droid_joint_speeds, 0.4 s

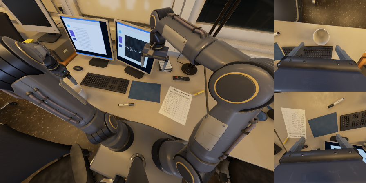R joints -45 40 -3 64 -13 91 43, 441 68 344, 0 0 -100, 0 100 0, 110. L joints 42 8 -19 88 -8 68 -58, 251 589 228, 0 -1 -100, 0 100 -1, 110. Torso joints 437. Camera 37 24 716, 50 17 -85, 32 -95 0

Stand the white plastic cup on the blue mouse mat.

[0.00, 0.00, 0.00, 0.00, 0.00, 0.00, 0.00, 0.00, 0.07, 0.14, -0.03, 0.13, 0.07, -0.27, -0.08, 0.00, 0.000]
